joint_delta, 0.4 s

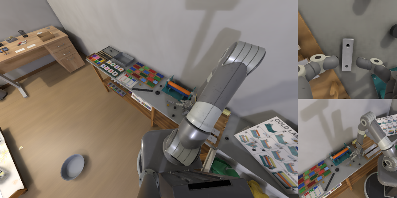R joints 40 45 3 126 -4 10 -62, 389 -243 18, 3 2 -100, 93 38 3, 32, tips 0 -29 158, 30 121 160, 0 27 160, -30 123 159. Torso joints 847. Base. Camera 10 151 897, 54 -4 -84, -8 -100 0

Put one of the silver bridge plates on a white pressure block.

R501522501492503480505499t500500500i500503497m500500500r500503498 B500500500
